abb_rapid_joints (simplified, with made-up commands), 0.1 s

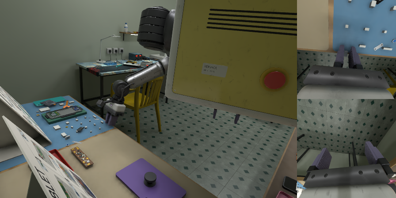R joints 81 18 -116 99 -104 64 -94, 448 -35 908, 0 0 -100, 0 -100 0, 94. L joints 76 -3 134 123 -59 -48 26, 163 475 865, -29 12 -95, 40 92 0, 16. Torso joints 446. Base. Camera -499 28 1310, 87 34 -37, 40 -91 9
T_ROB_R: MoveAbsJ [80.8,17.6,-115.7,98.5,-104.2,63.7,-93.7], v10, fine, tool0;
T_ROB_R: g_MoveTo 94.0;
T_ROB_L: MoveAbsJ [75.5,-3.1,133.8,123.1,-58.6,-47.6,25.8], v10, fine, tool0;
T_ROB_L: g_MoveTo 15.7;
Set_torso [445.6];
Set_base [0.0,0.0,0.0];

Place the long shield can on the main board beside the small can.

T_ROB_R: MoveAbsJ [80.8,17.5,-115.6,98.5,-104.2,63.7,-93.7], v10, fine, tool0;
T_ROB_L: MoveAbsJ [75.4,-3.1,133.8,123.0,-58.5,-47.6,25.8], v10, fine, tool0;
T_ROB_L: g_MoveTo 10.1;
Set_base [0.0,0.1,0.0];
